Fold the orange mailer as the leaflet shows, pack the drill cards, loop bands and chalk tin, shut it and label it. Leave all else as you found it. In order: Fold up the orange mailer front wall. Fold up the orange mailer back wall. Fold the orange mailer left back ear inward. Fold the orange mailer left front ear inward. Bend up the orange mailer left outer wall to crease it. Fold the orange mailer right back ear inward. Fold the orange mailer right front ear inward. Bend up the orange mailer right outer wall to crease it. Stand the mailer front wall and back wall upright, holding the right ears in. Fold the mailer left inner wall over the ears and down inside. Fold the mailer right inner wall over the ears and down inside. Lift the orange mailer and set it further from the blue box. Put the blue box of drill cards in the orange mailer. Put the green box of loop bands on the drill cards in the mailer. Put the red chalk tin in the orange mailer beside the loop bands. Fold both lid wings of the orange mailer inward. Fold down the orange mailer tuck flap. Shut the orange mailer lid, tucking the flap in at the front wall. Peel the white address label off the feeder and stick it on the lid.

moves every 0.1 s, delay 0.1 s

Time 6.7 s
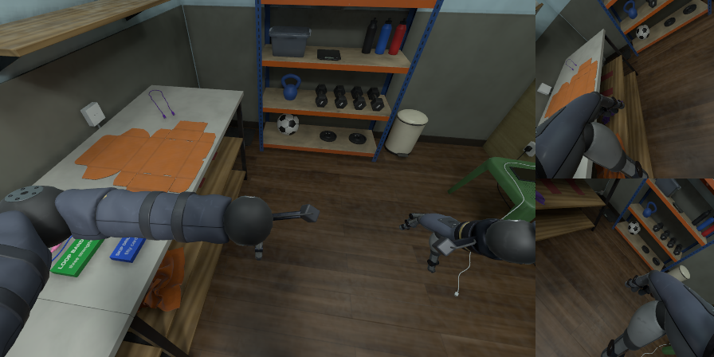C544 R595636321500600500487500599096t515488623i521606624m504606625r487607622l472604602e632531251 L493620322500600500513500401096t515512623i521394624m504394625r487393622l472396602e415572298 E492545

R499500501 B498500458
L498500500 B498500464
R499499500 B499500470
B499500477
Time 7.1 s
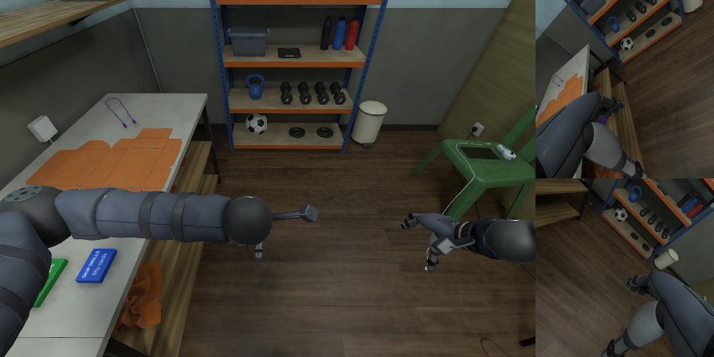C544 R595636322500600500487500599096t515488623i521606624m504606625r487607622l472604602e633531251 L493620322500600500513500401096t515512623i521394624m504394625r487393622l472396602e415572298 E492545

R499500500 B499500485
R498500501 L499500500 B499500492
B501500497
B505500500
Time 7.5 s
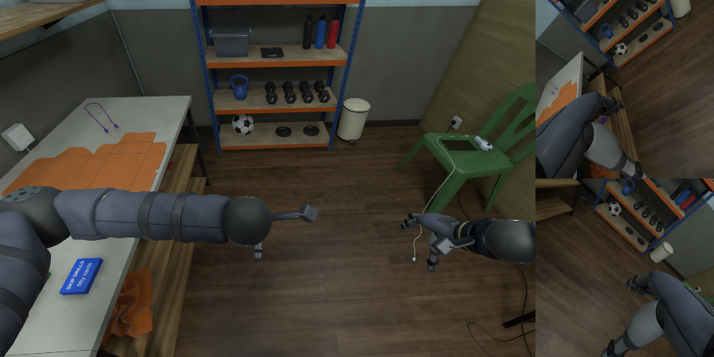C544 R595636322500600500487500599096t515488623i521606624m504606625r487607622l472604602e632531252 L492620322500600500513500401096t515512623i521394624m504394625r487393622l472396602e414572298 E492545

B511500502
R500501501 B517500502
B523500503
B529500503
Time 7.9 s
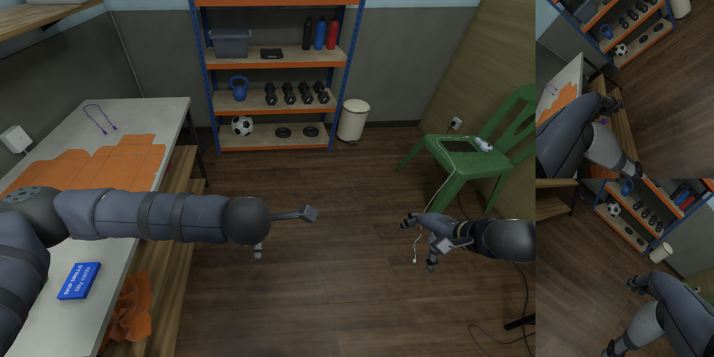C544 R595636322500600500487500599096t515488623i521606624m504606625r487607622l472604602e633532252 L492620322500600500513500401096t515512623i521394624m504394625r487393622l472396602e414572298 E492545

B534500504
B539500504
B544500504
B549500504
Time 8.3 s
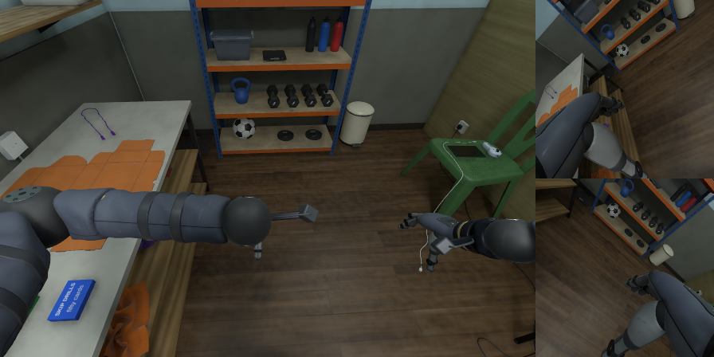C544 R595636322500600500487500599096t515488623i521606624m504606625r487607622l472604602e633532252 L492620322500600500513500401096t515512623i521394624m504394625r487393622l472396602e414572298 E492545

B553501505
B557501505
B561500503
B564500501
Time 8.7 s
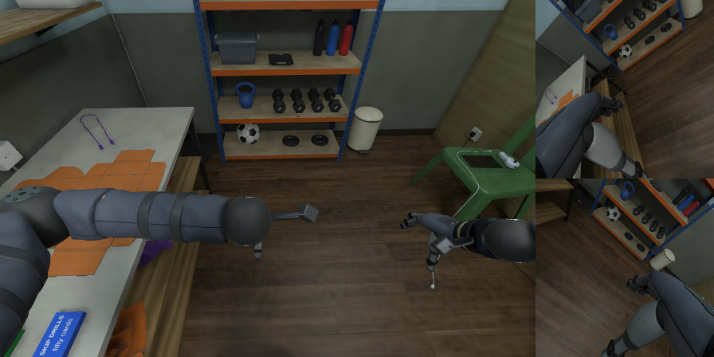C544 R595636322500600500487500599096t515488623i521606624m504606625r487607622l472604602e632532252 L492620322500600500513500401096t515512623i521394624m504394625r487393622l472396602e414572298 E492545

B567500504
B569501505
B571501505
B572500504
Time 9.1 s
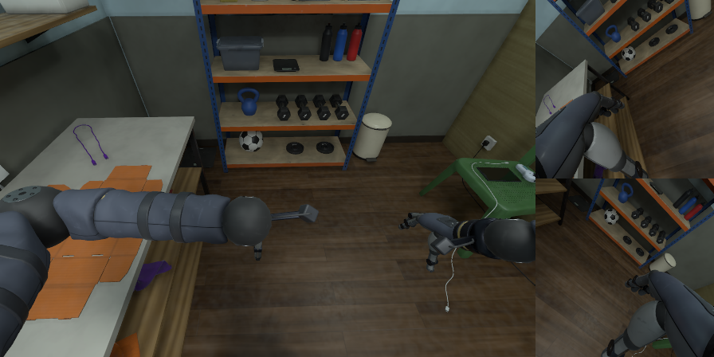C544 R595636322500600500487500599096t515488623i521606624m504606625r487607622l472604602e632532252 L492620322500600500513500401096t515512623i521394624m504394625r487393622l472396602e414572298 E492545

B573500503
B574500505
B574501506
B573501505
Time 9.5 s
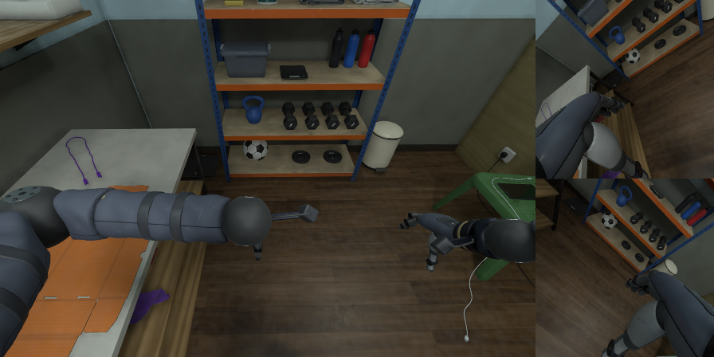C544 R595636322500600500487500599096t515488623i521606624m504606625r487607622l472604602e632532252 L492620322500600500513500401096t515512623i521394624m504394625r487393622l472396602e414572298 E492545

B571500504
B570500502
B568500504
B565500505
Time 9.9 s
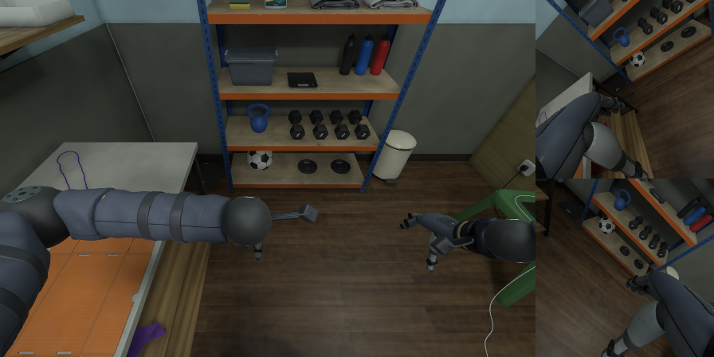C544 R595636322500600500487500599096t515488623i521606624m504606625r487607622l472604602e633531252 L492620322500600500513500401096t515512623i521394624m504394625r487393622l472396602e415572297 E492545

B562500505
B559500505
B555500504
B550500503
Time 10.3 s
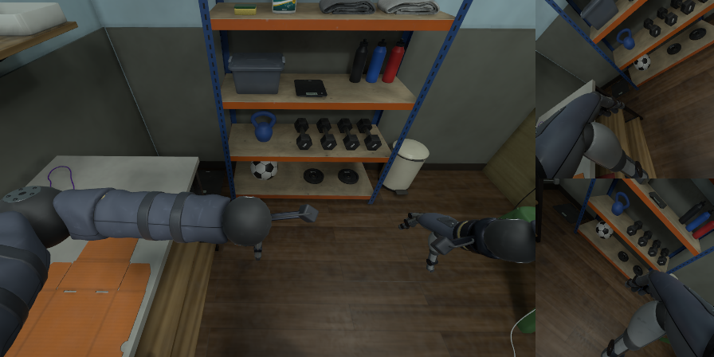C544 R595636322500600500487500599096t515488623i521606624m504606625r487607622l472604602e633531251 L492620322500600500513500401096t515512623i521394624m504394625r487393622l472396602e415572297 E492545

B546500503
B541500503
B536500503
B530500502
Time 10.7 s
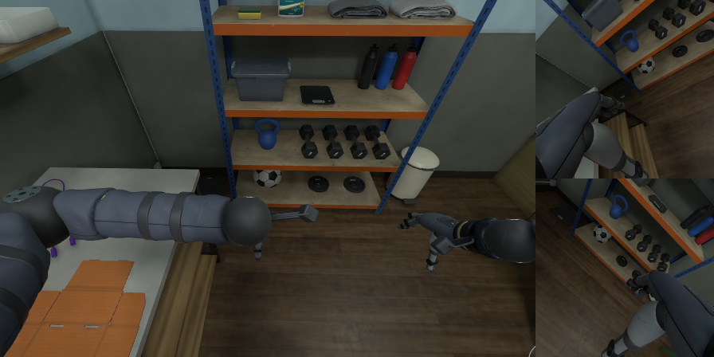C544 R595636322500600500487500599096t515488623i521606624m504606625r487607622l472604602e633531251 L492620322500600500513500401096t515512623i521394624m504394625r487393622l472396602e414572297 E492545

B525500502
B519500501
B513500501
B507500500
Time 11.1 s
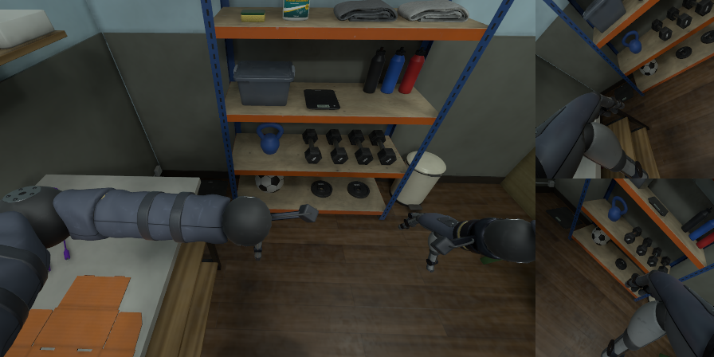C544 R595636322500600500487500599096t515488623i521606624m504606625r487607622l472604602e633531251 L492620322500600500513500401096t515512623i521394624m504394625r487393622l472396602e414572297 E492545

hold
B501500499
B502500499
B503500500
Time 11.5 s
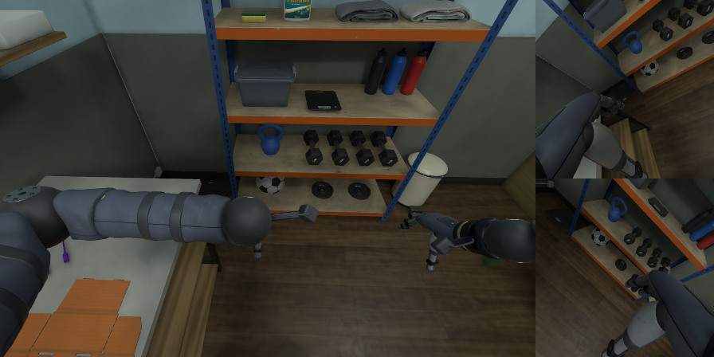C544 R595636322500600500487500599096t515488623i521606624m504606625r487607622l472604602e633531252 L492620322500600500513500401096t515512623i521394624m504394625r487393622l472396602e414572298 E492545

B503500500
B504500500
B505500500
B506500500
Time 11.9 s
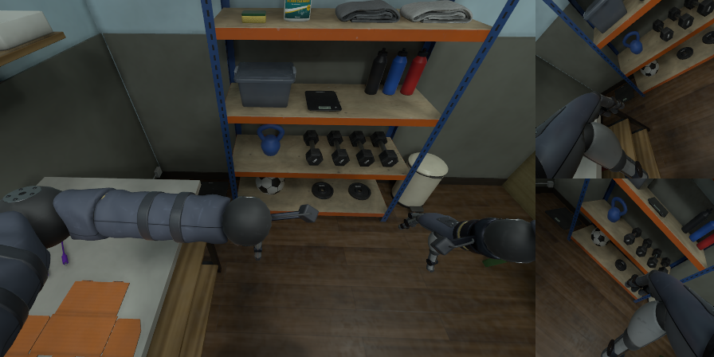C544 R595636322500600500487500599096t515488623i521606624m504606625r487607622l472604602e633531252 L492620322500600500513500401096t515512623i521394624m504394625r487393622l472396602e414572297 E492545

B507500501
B508500501
B509500501
B509500501
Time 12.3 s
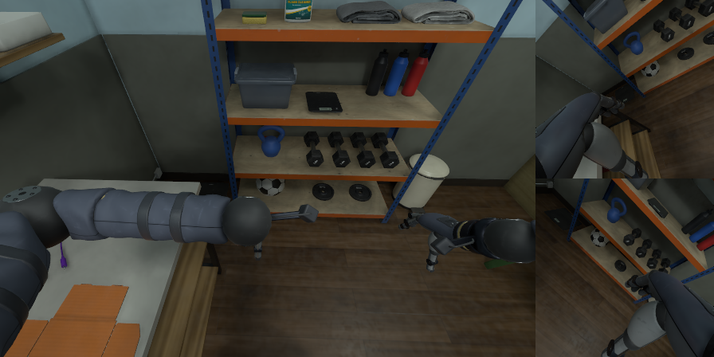C544 R595636322500600500487500599096t515488623i521606624m504606625r487607622l472604602e633532252 L492620322500600500513500401096t515512623i521394624m504394625r487393622l472396602e414572298 E492545

B509500501
B509500500
B510500500
B511500501
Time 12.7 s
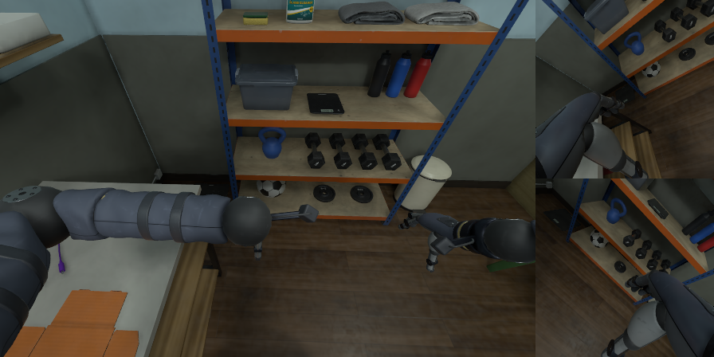C544 R595636322500600500487500599096t515488623i521606624m504606625r487607622l472604602e633531252 L492620322500600500513500401096t515512623i521394624m504394625r487393622l472396602e414572298 E492545

B511500501
B511500501
B511500501
B510500501
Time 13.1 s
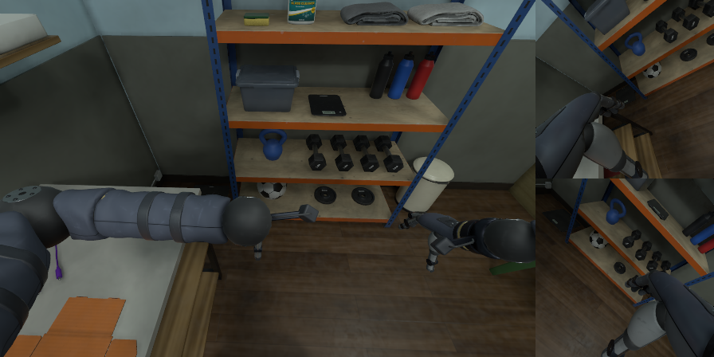C544 R595636322500600500487500599096t515488623i521606624m504606625r487607622l472604602e633531252 L492620322500600500513500401096t515512623i521394624m504394625r487393622l472396602e414572297 E492545

B510500501
B510500500
B510500500
B510500501
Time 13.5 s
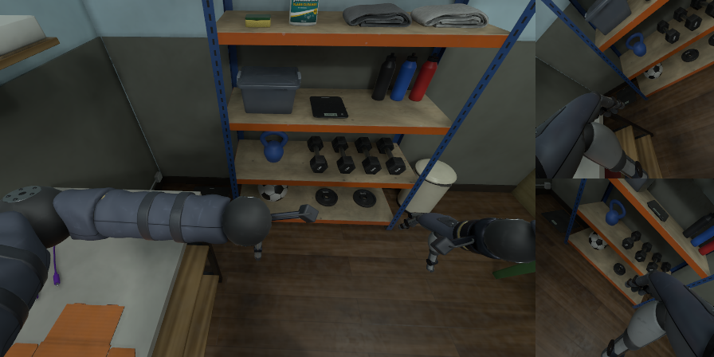C544 R595636322500600500487500599096t515488623i521606624m504606625r487607622l472604602e633532252 L492620322500600500513500401096t515512623i521394624m504394625r487393622l472396602e414572298 E492545

B510500501
B509500501
B508500500
B507500500
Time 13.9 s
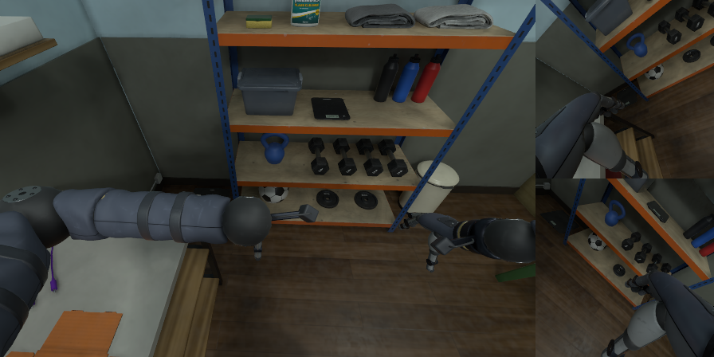C544 R595636322500600500487500599096t515488623i521606624m504606625r487607622l472604602e633531252 L492620322500600500513500401096t515512623i521394624m504394625r487393622l472396602e414572297 E492545

B507500500
B506500500
B505500500
B504500501
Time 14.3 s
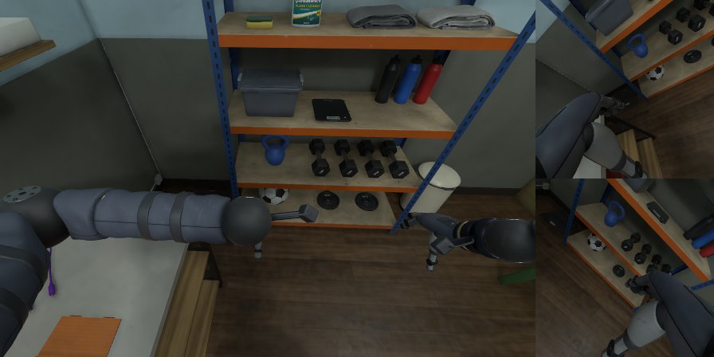C544 R595636322500600500487500599096t515488623i521606624m504606625r487607622l472604602e633532252 L492620322500600500513500401096t515512623i521394624m504394625r487393622l472396602e414572298 E492545

B504500501
B503500500
hold
hold
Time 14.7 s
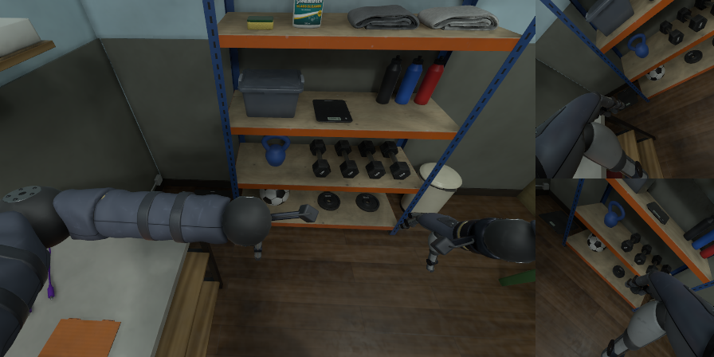C544 R595636322500600500487500599096t515488623i521606624m504606625r487607622l472604602e633531252 L492620322500600500513500401096t515512623i521394624m504394625r487393622l472396602e414572298 E492545

hold
hold
hold
hold
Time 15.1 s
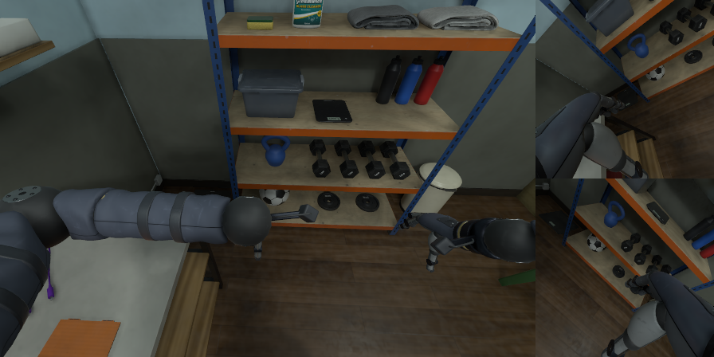C544 R595636322500600500487500599096t515488623i521606624m504606625r487607622l472604602e633532252 L492620322500600500513500401096t515512623i521394624m504394625r487393622l472396602e414572298 E492545

hold
hold
hold
hold
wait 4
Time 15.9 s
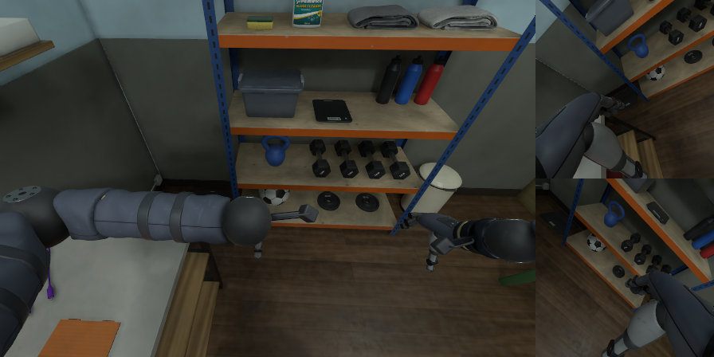C544 R595636322500600500487500599096t515488623i521606624m504606625r487607622l472604602e633531252 L492620322500600500513500401096t515512623i521394624m504394625r487393622l472396602e414572298 E492545

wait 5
R500503500e500503500 L500503500e500503500
R500510500e500510500 L500510500e500510500
R500517500e500517500 L500517500e500518500
R500523500e501523500 L500523500e500522500
R500526500e501527500 L500526500e500524499
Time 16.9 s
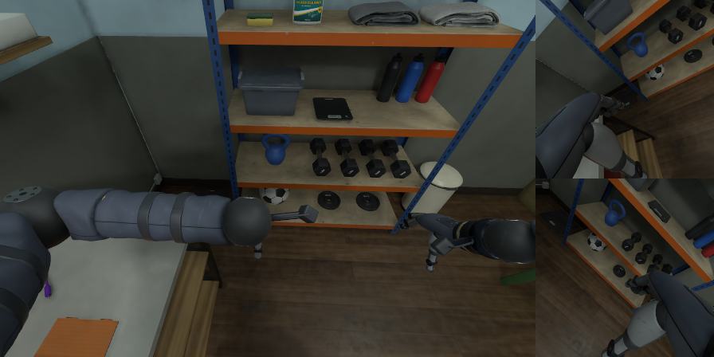C544 R595636322500600500487500599096t515488623i521606624m504606625r487607622l472604602e633532252 L492621322500600500513500401096t515512623i521394624m504394625r487393622l472396602e414572298 E492545

R500524500e501525500 L500525500e500523499
R500520500e500521500 L500520500e500520500
R500519500e500520500 L500519500e500520500
R500519500e500519500 L500519500e500520500
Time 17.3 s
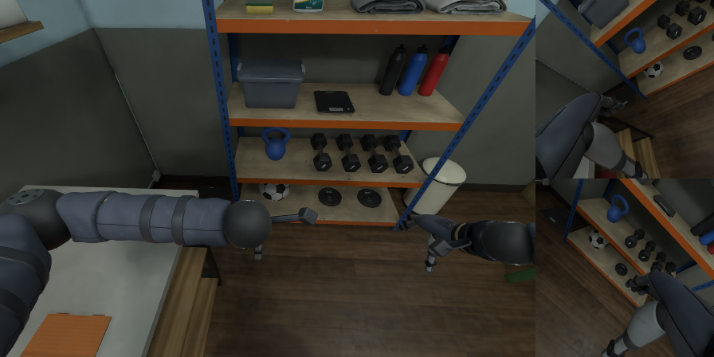C544 R595638322500600500487500599096t515488623i521606624m504606625r487607622l472604602e633535252 L492622322500600500513500401096t515512623i521394624m504394625r487393622l472396602e414574297 E492545

R500519500e500519500 L500519500e500519500
R500518500e500518500 L500518500e500518500
R500514500e499514500 L500514499e500516501
R500507500e498506500 L500507499e500510501
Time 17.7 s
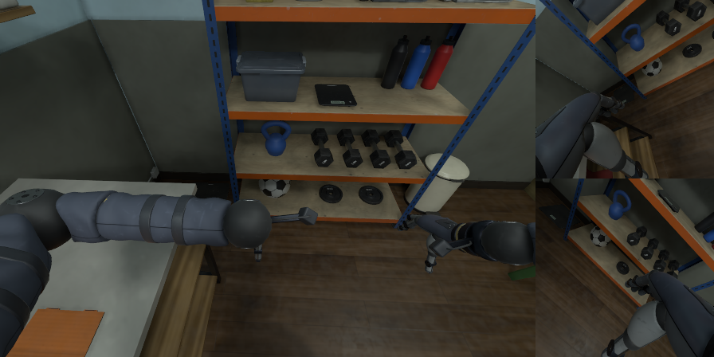C544 R595638322500600500487500599096t515488623i521606624m504606625r487607622l472604602e633534252 L492622322500600500513500401096t515512623i521394624m504394625r487393622l472396602e414573297 E492545

hold
hold
hold
hold
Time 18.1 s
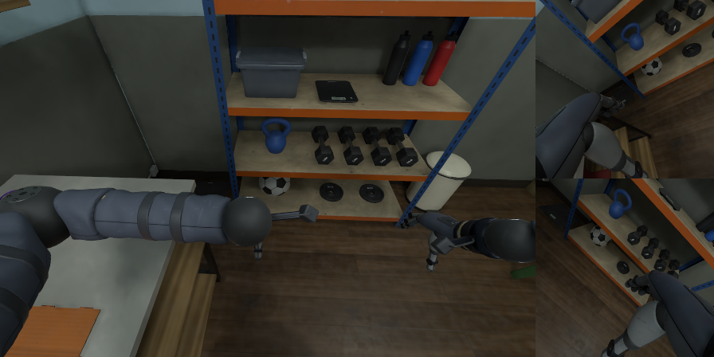C544 R595636322500600500487500599096t515488623i521606624m504606625r487607622l472604602e633531252 L493620322500600500513500401096t515512623i521394624m504394625r487393622l472396602e415572298 E492545

hold
E510501
E531502
E560503
E590505
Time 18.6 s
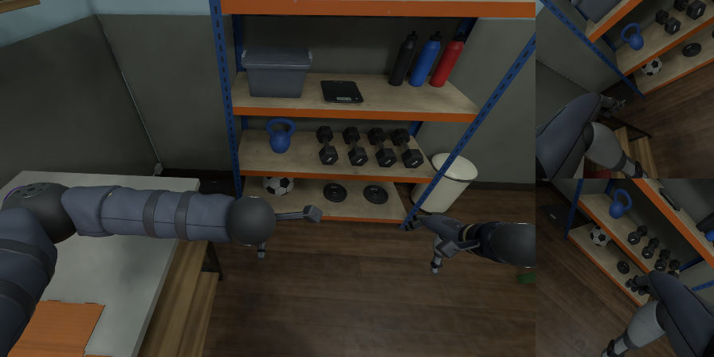C545 R599636318500600500491500600096t515488623i521606624m504606625r487607622l472604602e634532246 L497620322500600500509500400096t515512623i521394624m504394625r487393622l472396602e418572301 E494545

E618506
R499500500 E640507
E655508
E662508
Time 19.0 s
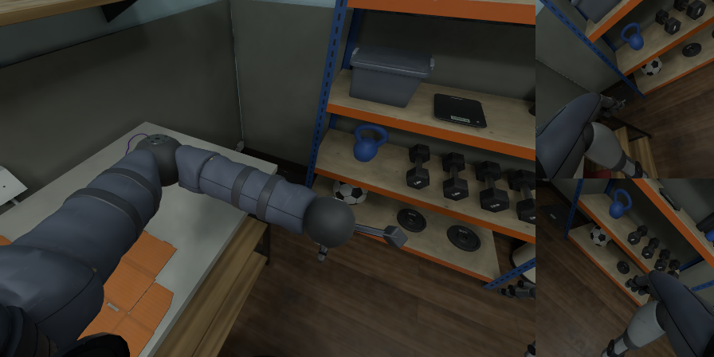C546 R630636265500600500536500593096t515488623i521606624m504606625r487607622l472604602e629531185 L540620314500600500464500407096t515512623i521394624m504394625r487393622l472396602e460571329 E520546

E661508
E652508
E635507
E612506
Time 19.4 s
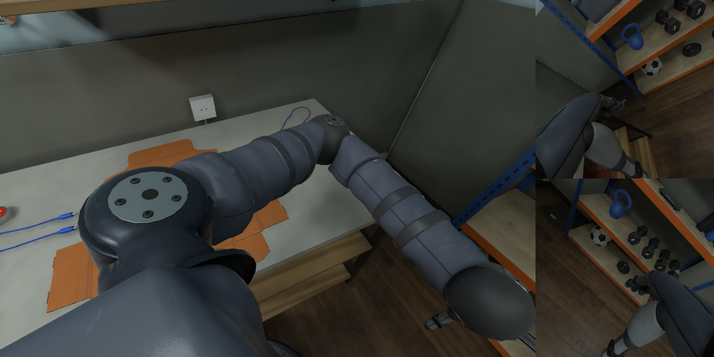C548 R625635172500600500587500549096t515488623i521606624m504606625r487607622l472604602e574530111 L587619268500600500413500451096t515512623i521394624m504394625r487393622l472396602e536570331 E560548

E582504
E549502
hold
hold
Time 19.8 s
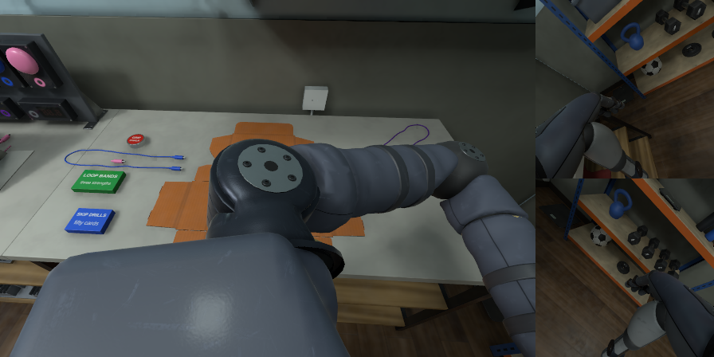C549 R593634127500600500599500510096t515488623i521606624m504606625r487607622l472604602e522530091 L597619229500600500401500490096t515512623i521394624m504394625r487393622l472396602e575570308 E584549

hold
hold
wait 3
B500500505
B500500513
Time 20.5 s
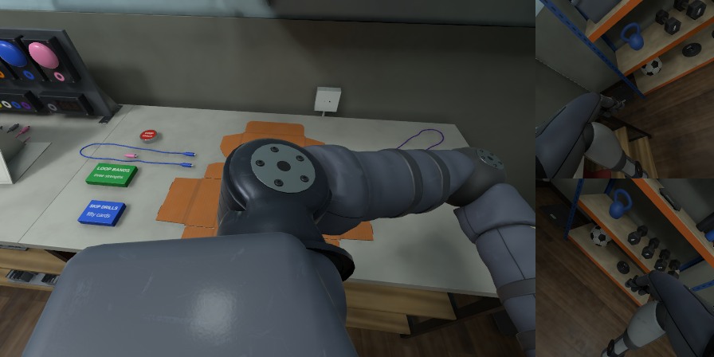C549 R590634124500600500600500507096t515488623i521606624m504606625r487607622l472604602e518530091 L597619226500600500400500493096t515512623i521394624m504394625r487393622l472396602e577570306 E586549

B500500524
L501500502 B500500535
B500500544
R501500501 B500500552
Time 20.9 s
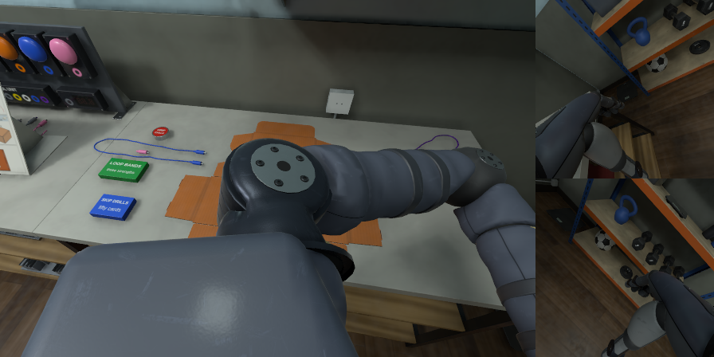C549 R590634124500600500600500507096t515488623i521606624m504606625r487607622l472604602e518530091 L597619227500600500400500493096t515512623i521394624m504394625r487393622l472396602e577570306 E586549

L499500501 B500500559
R500500501 B500500566
B501500572
L500500501 B501500576
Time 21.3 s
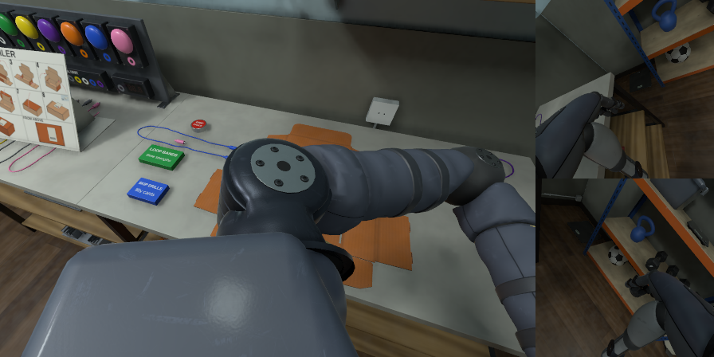C549 R590634124500600500600500507096t515488623i521606624m504606625r487607622l472604602e518530091 L597619227500600500400500493096t515512623i521394624m504394625r487393622l472396602e577570306 E586549

B500500578
B500500579
R500499500 B500500580
B500500579
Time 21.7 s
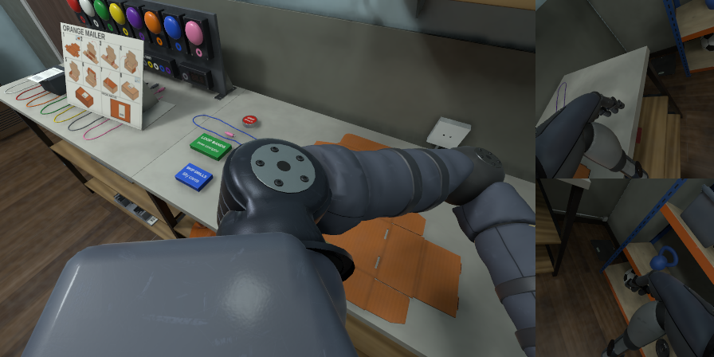C549 R590634124500600500600500507096t515488623i521606624m504606625r487607622l472604602e518530091 L597619227500600500400500493096t515512623i521394624m504394625r487393622l472396602e577570306 E586549

B500500576
B501500572
B501500566
B500500560
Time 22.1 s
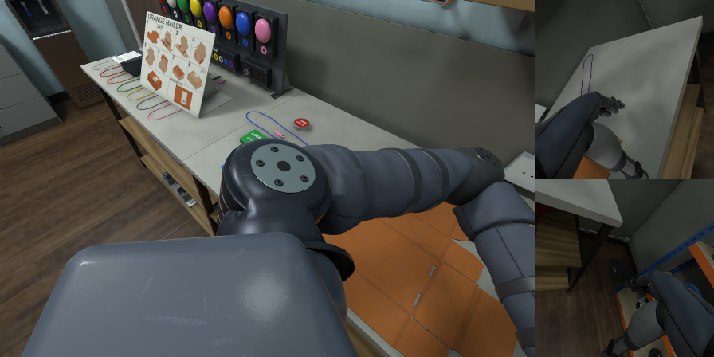C549 R591634124500600500600500507096t515488623i521606624m504606625r487607622l472604602e518530091 L597619227500600500400500493096t515512623i521394624m504394625r487393622l472396602e577570306 E586549

R499500500 B500500552
B500500544
L500500499 B500500535
R500500499 B500500525
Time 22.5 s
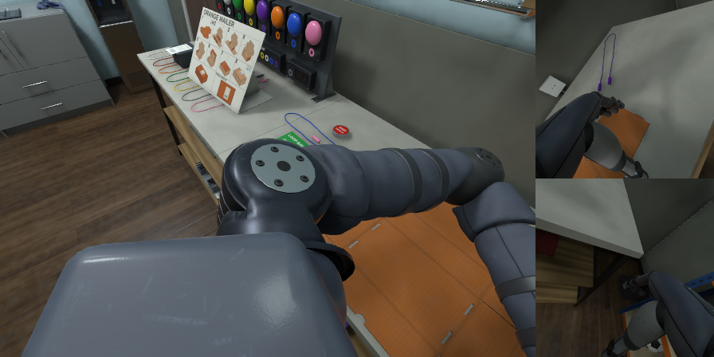C549 R590634124500600500600500507096t515488623i521606624m504606625r487607622l472604602e518530091 L597619227500600500400500493096t515512623i521394624m504394625r487393622l472396602e577570306 E586549

R499500499 B500500514
L499500499 B499500507
R499500499 B491500513
B479499529
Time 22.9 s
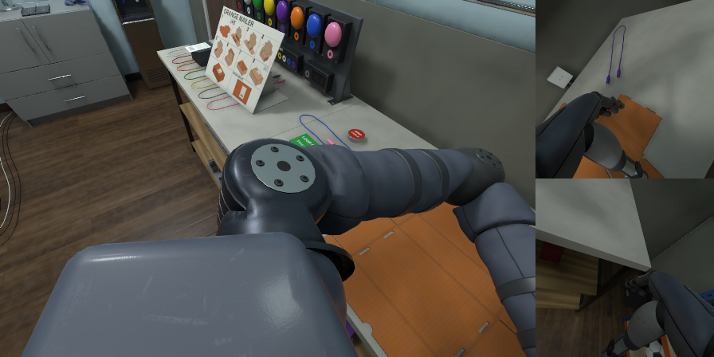C549 R590634124500600500600500507096t515488623i521606624m504606625r487607622l472604602e518530091 L597619227500600500400500493096t515512623i521394624m504394625r487393622l472396602e577570306 E586549

R498498501 B467499547
R497497503 L497497503 B459498558
L498498502 B456498563
R500500500 B457498561
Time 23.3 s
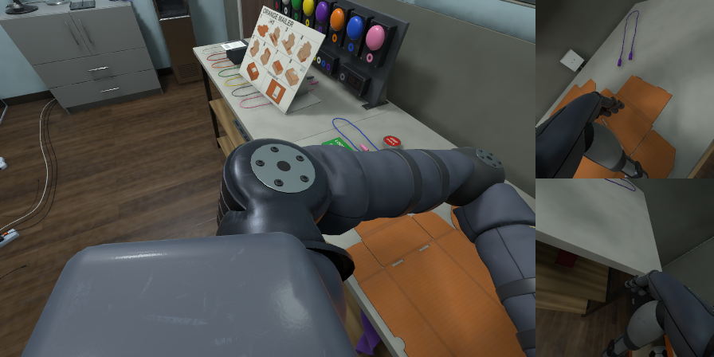C549 R590634124500600500600500507096t515488623i521606624m504606625r487607622l472604602e518530091 L597619227500600500400500493096t515512623i521394624m504394625r487393622l472396602e577570306 E586549

B463498551
B473499538
B486499519
L502501499
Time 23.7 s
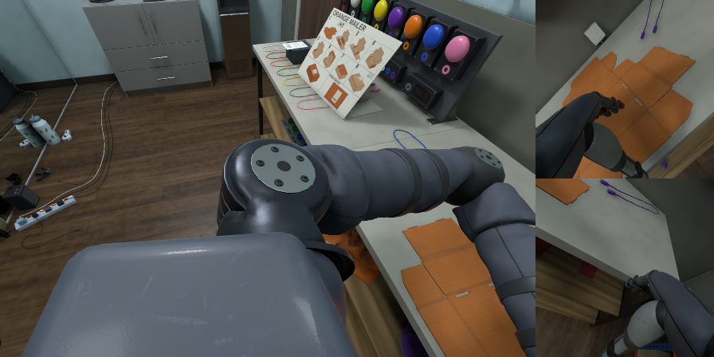C549 R591634124500600500600500507096t515488623i521606624m504606625r487607622l472604602e519530091 L597618227500600500400500493096t515512623i521394624m504394625r487393622l472396602e578570306 E586549

R502502498
hold
hold
hold
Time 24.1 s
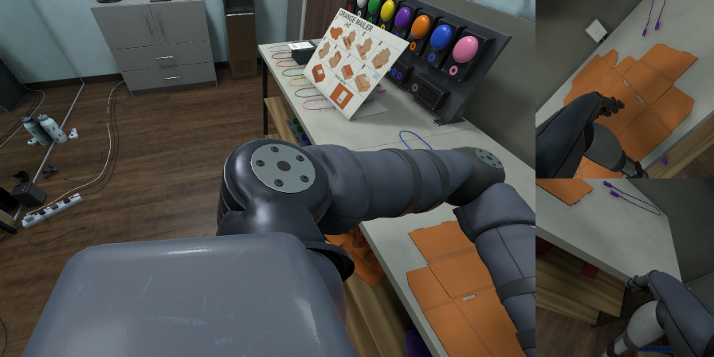C549 R590635124500600500600500507096t515488623i521606624m504606625r487607622l472604602e517530091 L597619227500600500400500493096t515512623i521394624m504394625r487393622l472396602e577570306 E586549

R499499501 L500500500
hold
hold
hold
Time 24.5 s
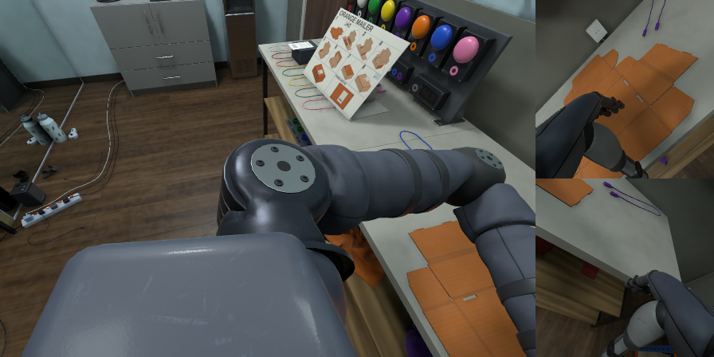C549 R590634124500600500600500507096t515488623i521606624m504606625r487607622l472604602e518530091 L597619226500600500400500493096t515512623i521394624m504394625r487393622l472396602e577570306 E586549

B500500500
E492500
E472499
E441497
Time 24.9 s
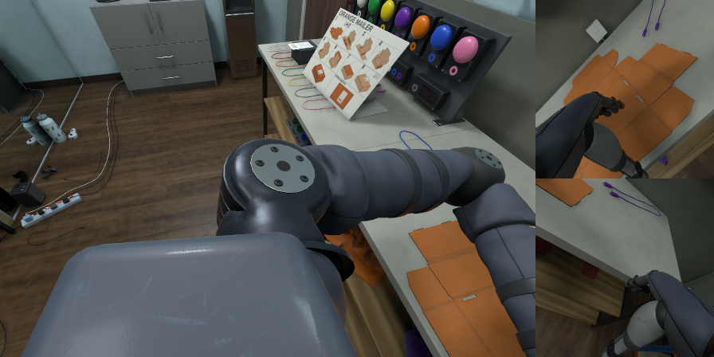C549 R591634125500600500600500508096t515488623i521606624m504606625r487607622l472604602e519530091 L597619227500600500400500492096t515512623i521394624m504394625r487393622l472396602e577570306 E585549

E409495
E380493
E360492
E349491
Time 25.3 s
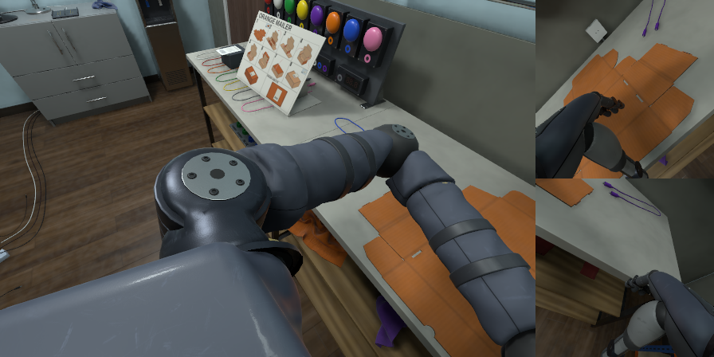C548 R619635160500600500592500540096t515488623i521606624m504606625r487607622l472604602e562530104 L591619259500600500408500460096t515512623i521394624m504394625r487393622l472396602e546570327 E566548

E349491
E359492
E379493
E408495
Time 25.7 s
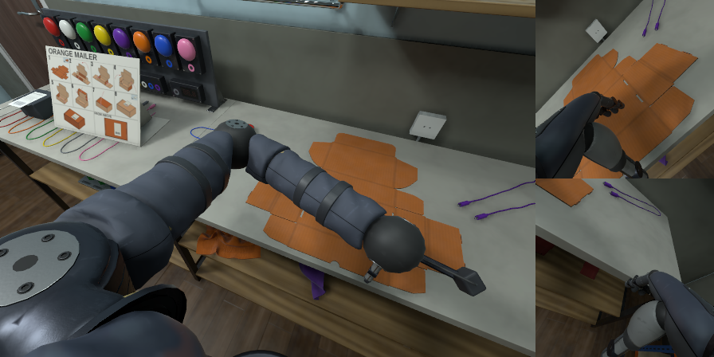C546 R634636245500600500549500587096t515488623i521606624m504606625r487607622l472604602e622531166 L553620307500600500451500413096t515512623i521394624m504394625r487393622l472396602e476571334 E529546

E443497
hold
hold
hold
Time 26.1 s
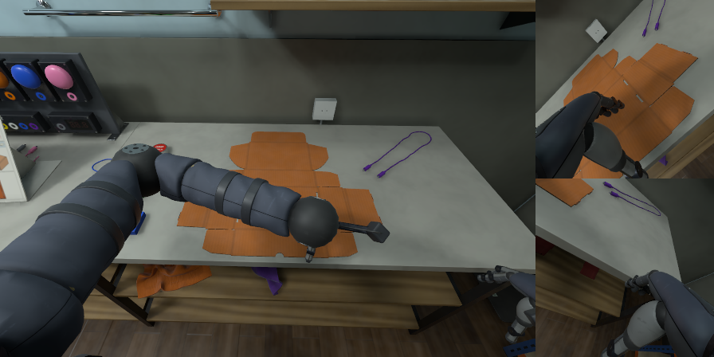C545 R621636286500600500519500598096t515488623i521606624m504606625r487607622l472604602e634531207 L524620319500600500480500402096t515512623i521394624m504394625r487393622l472396602e442572321 E511545

hold
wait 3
Li499500500m500504500
Li498500500m500524497r500516501l500505502
Li496500500m501550480r500544492l502529507
